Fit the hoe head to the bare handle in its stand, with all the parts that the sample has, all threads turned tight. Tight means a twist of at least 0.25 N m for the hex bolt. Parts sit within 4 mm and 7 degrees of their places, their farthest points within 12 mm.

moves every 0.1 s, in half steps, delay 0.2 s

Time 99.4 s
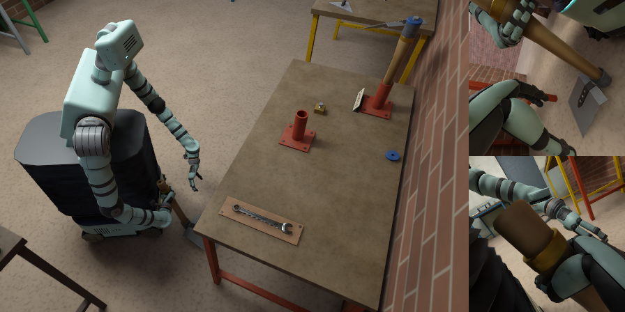C551 R399838466440527575579504562000t513531600i518548601m506540601e370768402 L439856485535590476529514595075t513505605i518417605m503417606e391766546

R536460483506512509500
R538462483506516511500e495498493
R538464483506518511500e490502500
R538466483506518511500e490500500
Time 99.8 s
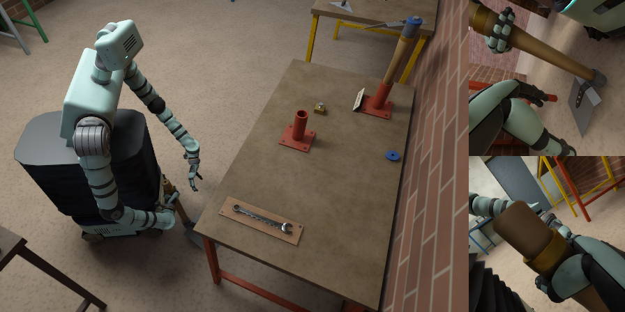C551 R406831463443517581582507556000t512531600i518548601m506540601e370767399 L439856485535590476529514595075t513505605i518417605m503417606e391766546

R538466483506518513500e493500495
R538468483504520513500e494500491
R538470485504520511500e491502496
R534474484502518511500t506528485i500493498m499492496e491504502
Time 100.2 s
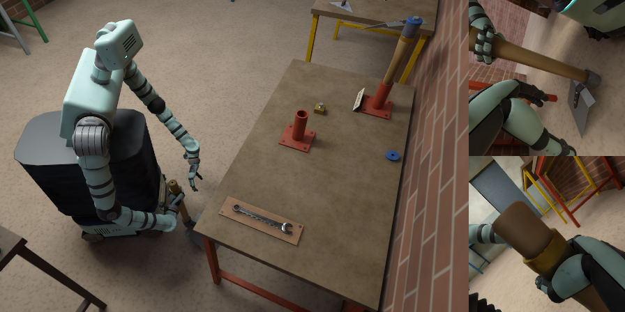C551 R415824460453507588588513546000t512532600i518548601m506540602e367766398 L439856485535590476529514595075t513505605i518417605m503417606e391765546

R527478487500514510500e496502501
R518484491499510506500i500494499m499493498e498500498
R511490494499506504500m501499502e501500496
R507494495497504504500m501500502
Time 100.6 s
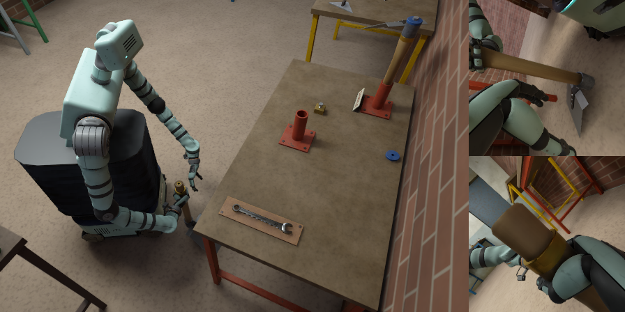C551 R422820457463502593591518536000t510532600i518548601m503541602e366766398 L439856485535590476529514595075t513505605i518417605m503417606e391765546

R502494498t509528486i499493498m502496499
Rm502490494
hold
Rm501489494
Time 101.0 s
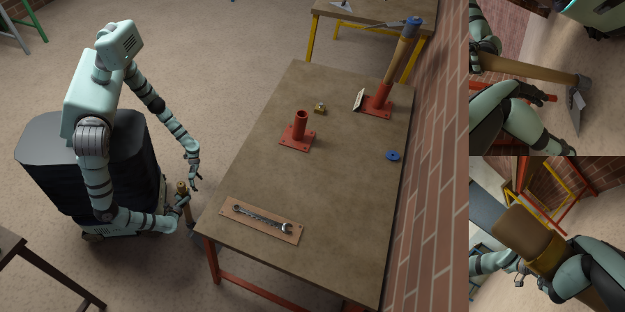C551 R424819456466501594592519533002t510532600i519549602m503545605e365766398 L439856485535590476529514595075t513505605i518417605m503417606e391766546

Rm499490495
R500494500498500502500t509527486m499489494
Rm498487493
Rm499489494
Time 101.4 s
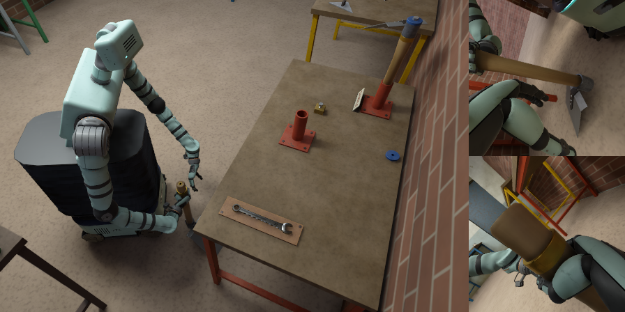C551 R424819456466501594592519533000t511532600i519549602m507542602e365766398 L439856485535590476529514595075t513505605i518417605m503417606e391766546

Rm500494498
Ri499492497m500496499
hold
Rt510528485m500494497
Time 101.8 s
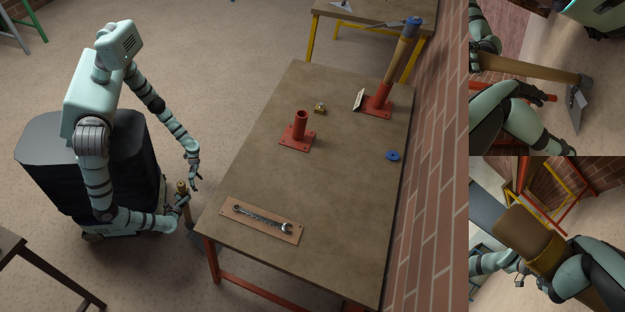C551 R424819456466501594592518533000t511532600i518549602m504541602e365766398 L439856485535590476529514595075t513505605i518417605m503417606e391766546

hold
Rt509528486m501495498
hold
hold
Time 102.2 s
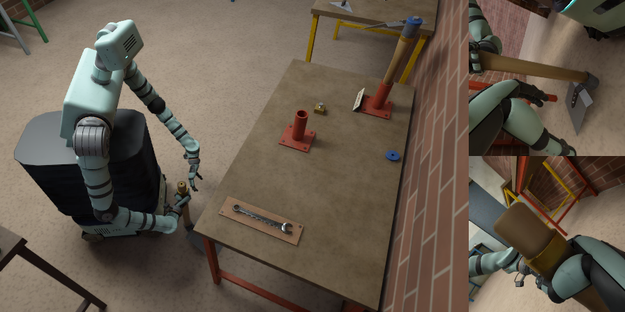C551 R424819456466500594592519534000t512532600i518548601m503541602e365766398 L439856485535590476529514595075t513505605i518417605m503417606e391766546

R500496500498500502500t505527486m500494498
R500492500
R498478502
R496468499m501496498
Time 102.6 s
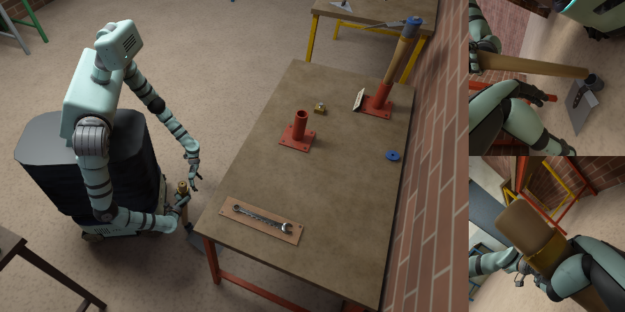C551 R424819456466500594592520533000t515532600i518549601m503541603e365766397 L439856485535590476529514595075t513505605i518417605m503417606e391766546

R491468494498496498500
R486474489501492496500
R484484487503490496500t504527486m501495498
R486492487501490496500
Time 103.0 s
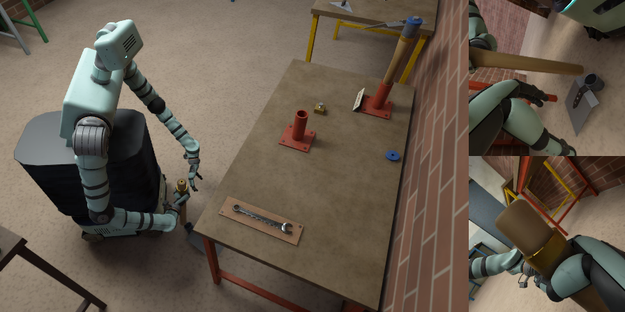C551 R423814455465501594592520535000t515532600i518549601m503541602e362764395 L439856485535590476529514595075t513505605i518417605m503417606e391766546

R486496487501490496500m501494497
R484496487501488496500m500493496
R485494485501488494500
R485496483501486494500
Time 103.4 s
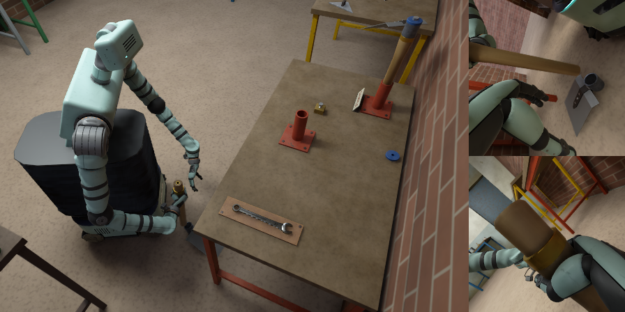C551 R419813452457500590589516543000t514532600i518549601m504541602e363763392 L439856485535590476529514595075t513505605i518417605m503417606e391766546

R485496483501486496500m501499501e516502499
R481496482501484496500e511504504
R480494480501482494500e517502497
R480496478499482494500m502493497e521500488
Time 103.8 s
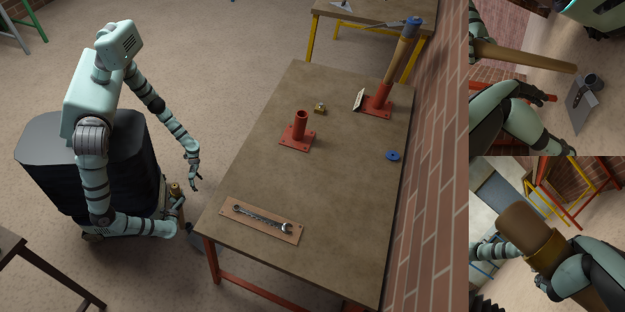C551 R416813448448500585584512552000t514532600i518549601m502541603e366763391 L439856485535590476529514595075t513505605i518417605m503417606e391765546

R478496475499480494500t504526487m502492495
R477498473502478492500m501491495
R477496473502476492500m500490494
R475498471500474492500i499492498m499489494
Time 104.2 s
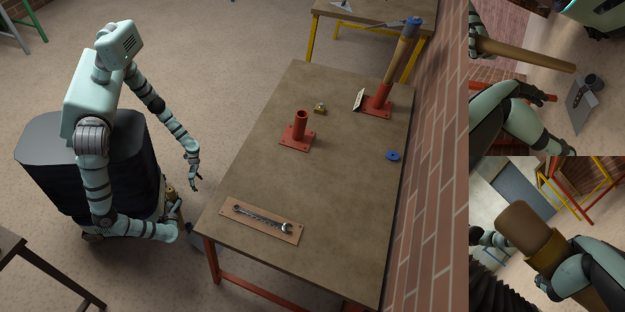C551 R411813442436501577576508564000t514532600i518549601m505541602e369762388 L439856485535590476529514595075t513505605i518417605m503417606e391766546

R476498469500472492500m499491495
R476498469500470492500m500497499
R476498469500470492500
R474500466500468492500
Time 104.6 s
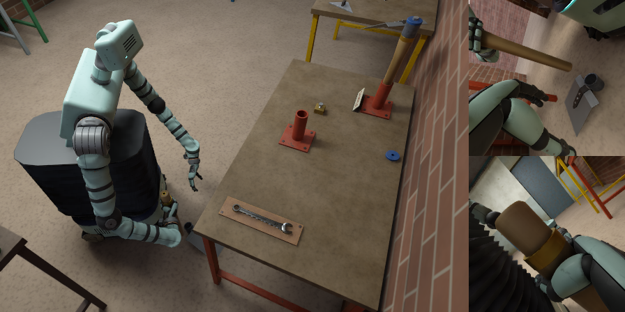C551 R405814435422504562562503578000t514532600i518549602m504538600e375761386 L439856485535590476529514595075t513505605i518417605m503417606e391766546

R474500466498466489500
R474500464498466489500i500490497
R474500464498464489500
R476502465498464487500
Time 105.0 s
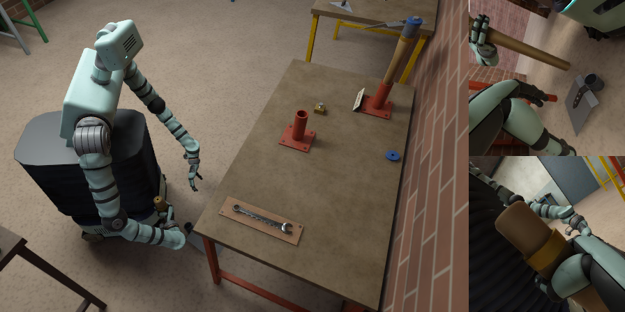C551 R399815428411508545545500589000t514532600i518549602m503540601e380760384 L439856485535590476529514595075t513505605i518417605m503417606e391766546

R478502465496462487500
R478502467496462489500
R479502469496462489500
R481502470496462487500
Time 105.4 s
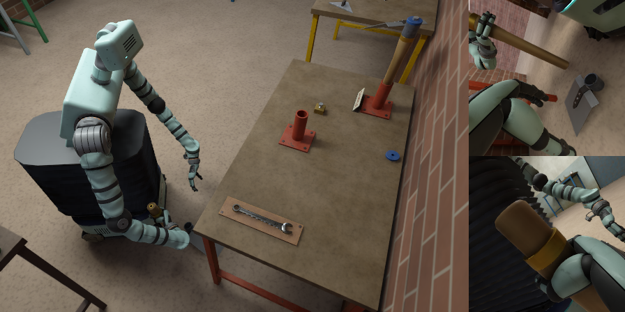C551 R393817418403517515515499599000t514532600i518549602m503540601e386758382 L439856485535590476529514595075t513505605i518417605m503417606e391766546

R483502472494464487500
R485504475494464487500
R487504475494464487500
R488502477494466489500
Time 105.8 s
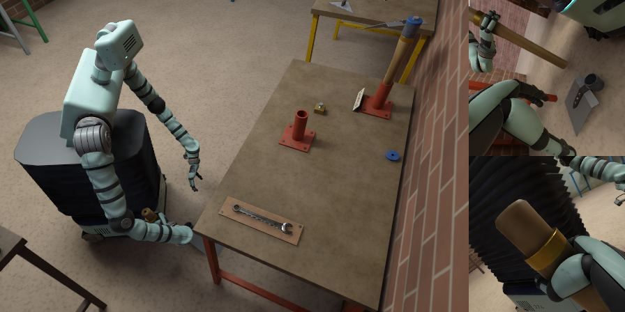C551 R389819410404524487487502599000t514532600i518549602m503540601e387757382 L439856485535590476529514595075t513505605i518417605m503417606e391766546

R488502479494466489500
R491500484496472489500
R495498493498486491500 Le515494505
R498496500501496496500 Le526490511
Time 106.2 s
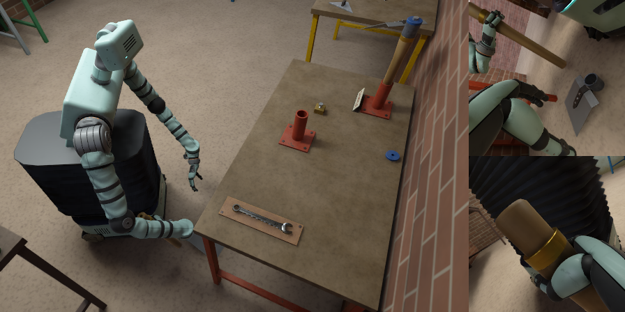C551 R386821404412530462462508592000t514532600i518549602m503540601e388756381 L439856485535590476529514595075t513505605i518417605m503417606e391766546

R500494502 Le529488510
R500494502503500496500t503527487i499491498 Le527488505
L498494500e526488501
R497498495499490494500 L494494491498500498500e511494498
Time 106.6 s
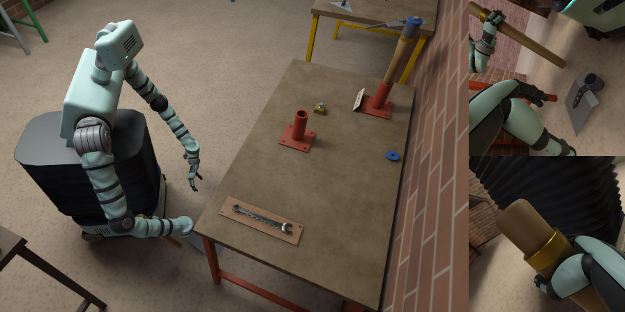C551 R386821403414531458459509591000t514532600i518549602m503540601e387756381 L439856485535590476529513595075t513505605i518417605m503417606e397763549

R494500489496478491500i499489496 L488494479499498496500e495504493
R492500486496472489500 L483492472499498494500
R494500487496472489500 L481492470500498492500
R496500489494476489500e511496498 L481492470500498492500
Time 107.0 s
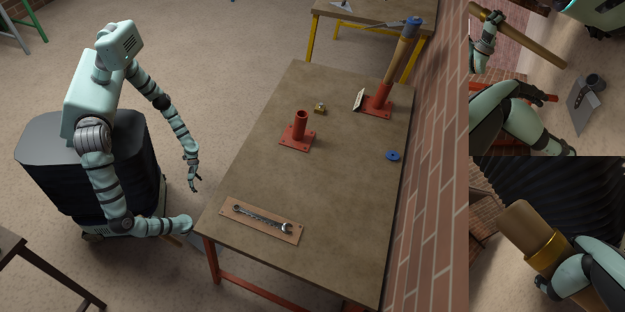C551 R386822401421533449450512586000t513532600i518550602m503540602e387756381 L437855482538590476529513595075t513505605i518417605m503417606e397763549

R498500491494478489500e517492495 L483492470499498494500
R498500491496478491500e511496498 L483494470499498494500
R497500493496480491500e504502501 L483494470499498494500
R497498493496482491500 L484492468500498492500
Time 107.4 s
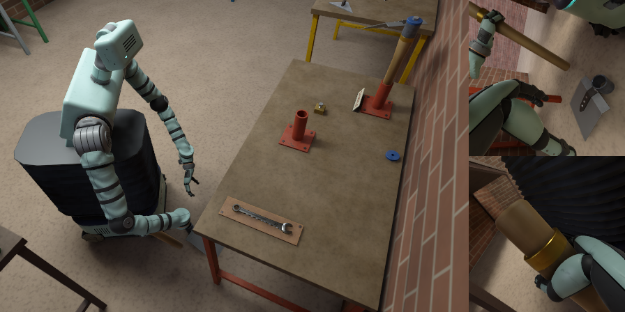C551 R385823397434535433435520574000t513532600i518549601m503540602e389755380 L434855475543587477528512595075t513505605i518417605m503417606e394764546

R497498495498484491500 L484492468500498492500
R497498495498486491500 L481492470499498494500
R498498498497486493500 L481492470499498494500
R498498498497486493500 L483494470500498492500
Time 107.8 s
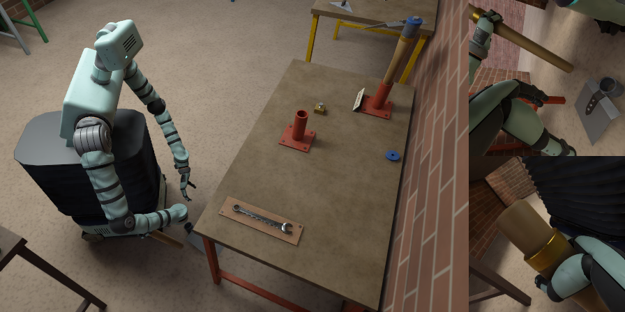C551 R385824395446535424427525563000t513532600i518549601m503540602e388755380 L430854468548585477527510596075t513505605i518417605m503417606e390766543

R498498498499488494500 L483494470499498494500
R498496498499490494500 L483492472499498494500
R498496498499490496500 L481492470500498492500
R498496498499492496500 L483492470500498492500
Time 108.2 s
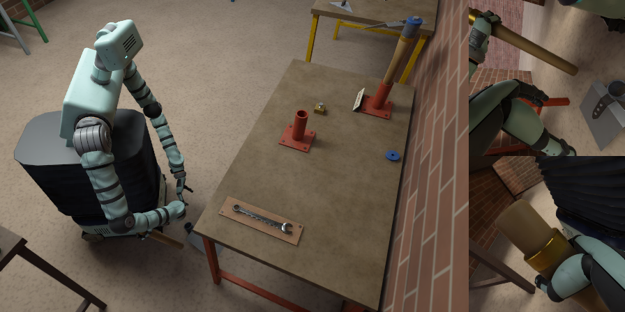C551 R385825394454535418422529556000t513532600i518549601m503540602e388756380 L427853462552583478526510596075t513505605i518417605m503417606e387767539

R500496500499492494500 L483494472499498494500e475504471
R500496500499492494500 L485494473499498494500e476502469
R500498498499492496500 L487494475499498494500e478502469
R498496500 L491494484e485500481
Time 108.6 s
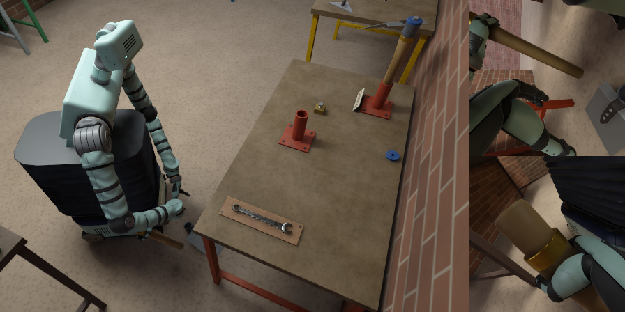C551 R385825393462534414419533549000t513532600i518549601m503540602e387756380 L423853454557579478525509596075t513505605i518417605m503417606e380768532

Le496500491
hold
hold
B501501499
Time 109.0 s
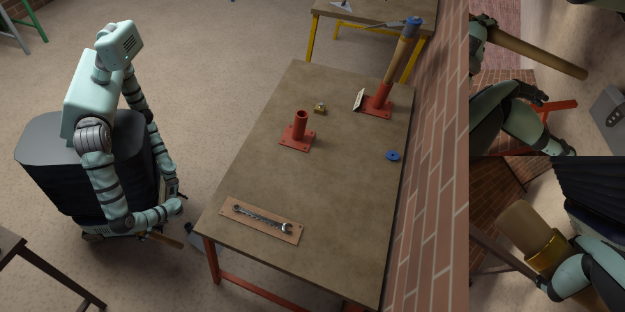C551 R385826393464533413418534547000t513532600i518549601m503540602e387756381 L422852451559578478525508597075t513505605i518417605m503417606e378768529

B503506493
B506513485
Rt503527487m501495498 B510520476
B515527467
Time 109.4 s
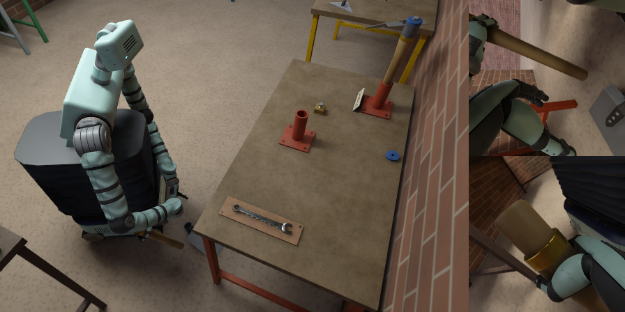C551 R384826394463534414419534548000t513532600i518549601m503540602e386756382 L423852452558578478526508596075t513505605i518417605m503417606e380768531

B519534459
Ri499491497m501493497 B522540452
B525545446
B528550440
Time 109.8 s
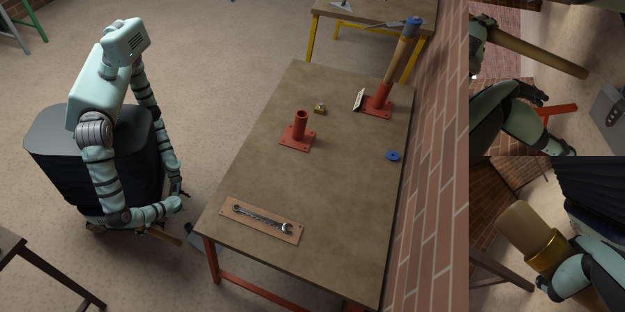C551 R381826402453533418425534557000t512532600i518549601m504541602e381756391 L425852455556578471536508593075t513505605i518417605m503417606e393768539

Rm499491495 B530553435
B532556432
B534558430
Rt505527486m501495498 B534559428
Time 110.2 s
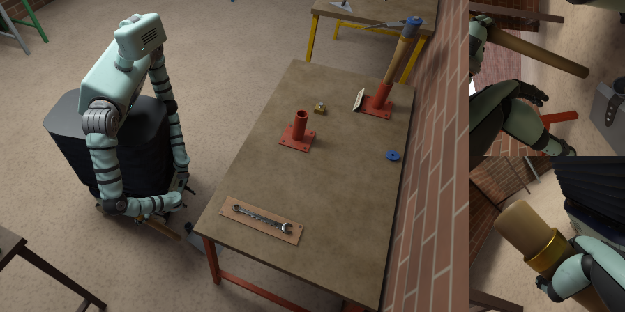C551 R377825416439533428437534570000t512532600i517549601m504540602e375756406 L431852460549578461554508584075t513505605i518417605m503417606e416768549

Rm501497499 L500496502 B534559428
B534558429
Rt504526487m500493497 B533556431
B531554434
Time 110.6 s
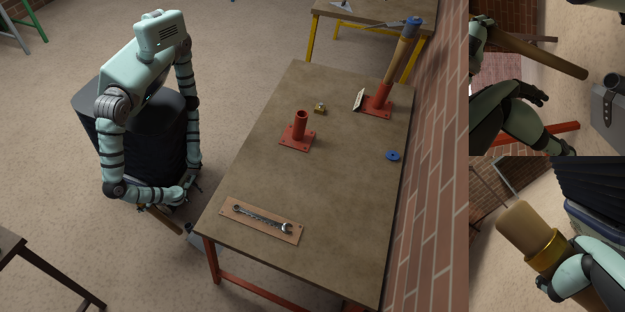C551 R377825434424533444454534582000t512532600i517549601m504541602e372756424 L439852465539578451571508570075t513505605i518417605m503417606e444768555

L500496500498500500500 B529551439
Rm502495498 B526546444
L500496502 B523541449
R500496500 B520536456
